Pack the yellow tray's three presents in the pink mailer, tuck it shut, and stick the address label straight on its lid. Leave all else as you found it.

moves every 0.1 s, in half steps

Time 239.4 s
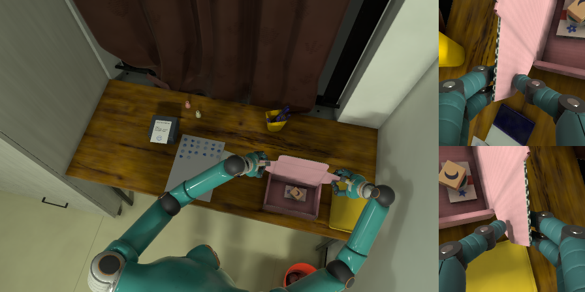C565 R598815353464578551542465584012t500486645i512514646m488515646e586802266 L529815371550580533498539408007t500511645i512487646m488487646e438802328

Rt500501501i500498500m500498500 Lt500497501i500504501m500504501
Rt500497503i500504502m500499502 Lt500495500i500505500m500505500
Rt500501500i500498500m500499500 Lt500494500i500506500m500506500
Rt500514494i500489496m500489496 Lt500499499i500506499m500501499
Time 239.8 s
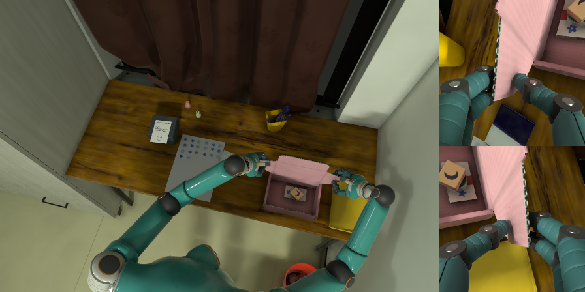C565 R598815353464578551542465584005t500490645i512512646m488511646e586802266 L529815371550580533498539408002t500509646i512490647m488490647e438802328

Rt500523487i500480491m500482491 Lt500491495i500508496m500508496
Ri500483492 Lt500482489i500514492m500515492
Rt500519489i500483492 Lt500474485i500518490m500520490
Lt500476486m500519491
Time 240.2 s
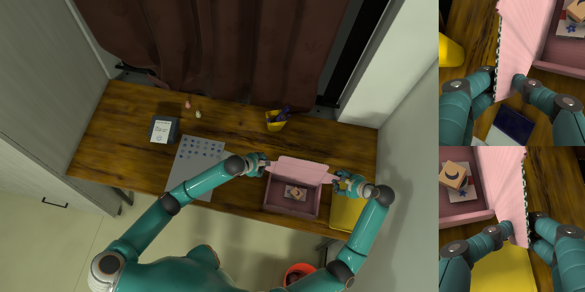C565 R598815353464578550542465584000t500494643i512509645m488508645e586802266 L529815371550580533498539408000t500507645i512492646m488492646e439802328

hold
Li500518491
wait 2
R500500496496508500500 L500498496496492499500
R497500492492518503500 L499498492492482499500
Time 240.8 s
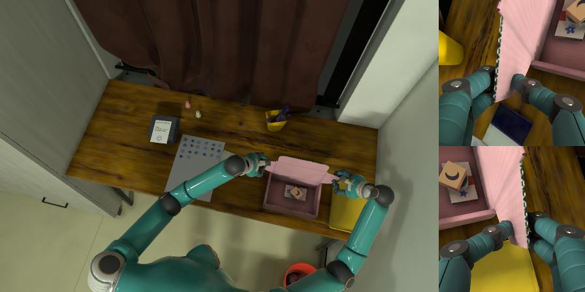C565 R598815353465579550545467583000t500494643i512508645m488508645e586802265 L529815371549581533502537407000t500507645i512493646m488492646e439802328

R495500489491526505500 L501498488490474501500
R490500487489530507500 L502500486488468501500
R490500487487532508500 L504500483486466500500
R488500487487532508500 L504498483486466498500
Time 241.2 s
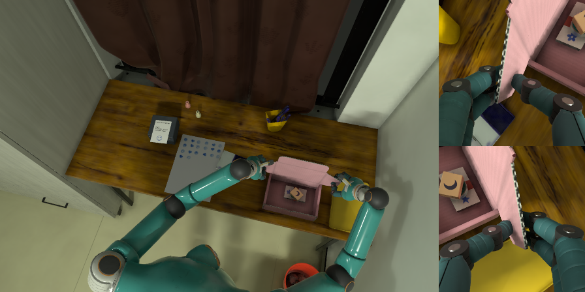C565 R597815350473582550564476573000t500494643i512507645m488509645e586804262 L529815368540584536523528407000t500507645i512493646m488491646e444802325

R487500490487532510500 L506498483485464496500
R485500492487534512500i500486493m500483492 L508498485485464496500
R483498492490534513500e501504490 L512498484487466496500
R483498492492532513500e506498483 L512498482487466494500
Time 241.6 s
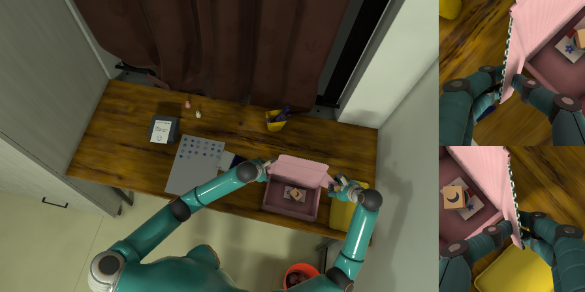C565 R594815347479585549582488556000t500494643i512507645m488509645e585806260 L530815365532587537548519414000t500507645i512493646m488492646e449800322

R481500492492532515500e503502488 L514498482487464492500
R481500494492534515500 L514500484487464492500e519490490
R481500496494534515500 L514500486489466489500e510486499
R481500496496532517500e499508490 L514500486491466489500e509490495
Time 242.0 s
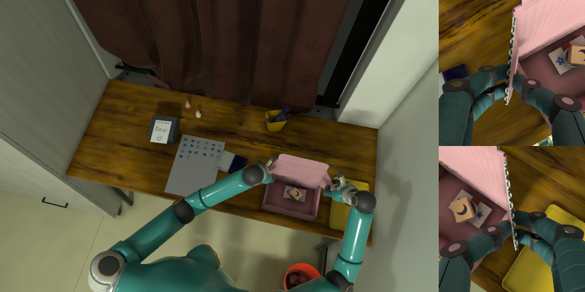C565 R591815346483585549594499533000t500494643i512507645m488509645e585807259 L532815362528589537570508429000t500507645i512493646m488493646e453798320

R479502496498532516500e504502481 L514500486492466487500e518500482
R481504494500532516500e502510480 L514502486492466485500
R481504494504532518500 L514502484496466484500
R479506494508532517500 L514504484500466484500
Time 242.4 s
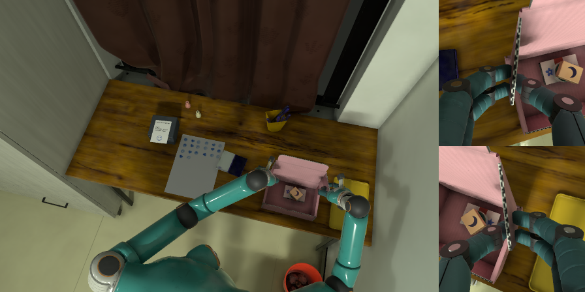C565 R588815345486583554599510510000t500493643i512507644m488508645e585810254 L534815360527587541586497449000t500507645i512494646m488493645e456799316

R479508493514528514500 L514506482506468483500
R481512490520526514500 L512508480512470480500
R482516488526522511500 L509512479518476480500
R484520486531516506500 L507514477522480481500
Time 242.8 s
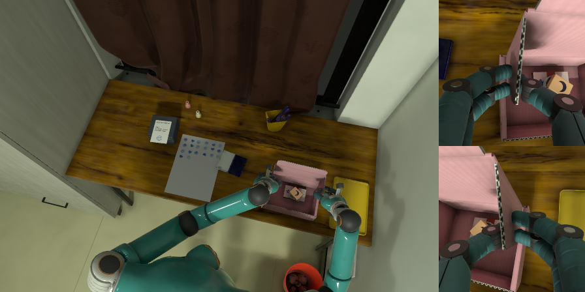C565 R585817342491572568598518494000t500493644i512507644m488508644e580820247 L536817356528579554594489467000t500508645i512494645m488493645e456806311

R486524484534510502500 L503518475528486482500
R490526481536506498500 L501522474534492484500
R492530481535502494500t500520488i500487494m500485494 L499526476537498487500i500515493m500516493
R494532483535498492500 L497526478537502491500e463544490
